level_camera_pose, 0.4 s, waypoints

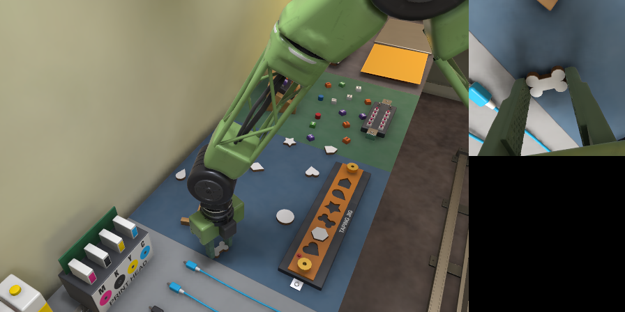R -38 746 515, 0 100 0, 77 0 64, 39. Base. Camera 753, 0 67 74, 100 1 0
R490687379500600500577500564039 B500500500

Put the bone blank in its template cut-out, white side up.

R491684379500600500574500567029 B501500500
